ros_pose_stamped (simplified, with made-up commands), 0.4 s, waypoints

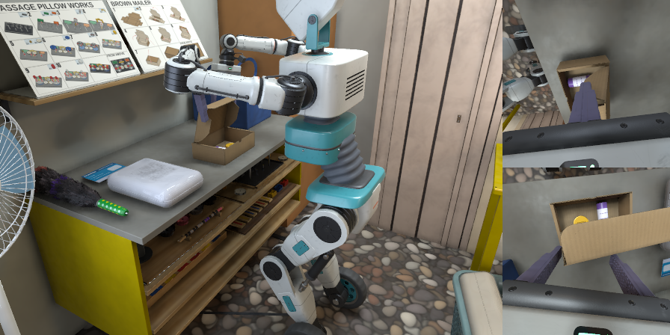R 532 -81 195, 0 21 -98, 25 95 20, 101. L 486 104 187, 2 -24 -97, 100 6 0, 0. Base. Camera -456 1198 624, 50 -76 -42, -84 -55 -2
right_pose: {position: {x: 0.5315, y: -0.0812, z: 0.1947}, orientation: {x: -0.125, y: -0.987, z: -0.103, w: 0.013}}
right_gripper: {position: 0.1008}
left_pose: {position: {x: 0.4860, y: 0.1041, z: 0.1874}, orientation: {x: 0.682, y: 0.721, z: -0.081, w: 0.089}}
left_gripper: {position: 0.0000}
base: {forward: 0.0000, left: 0.0000, turn_left: 0.000}

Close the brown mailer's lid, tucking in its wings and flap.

right_pose: {position: {x: 0.4931, y: -0.0829, z: 0.1522}, orientation: {x: -0.124, y: -0.987, z: -0.103, w: 0.020}}
right_gripper: {position: 0.1004}
left_pose: {position: {x: 0.4463, y: 0.1011, z: 0.1470}, orientation: {x: 0.682, y: 0.721, z: -0.084, w: 0.090}}
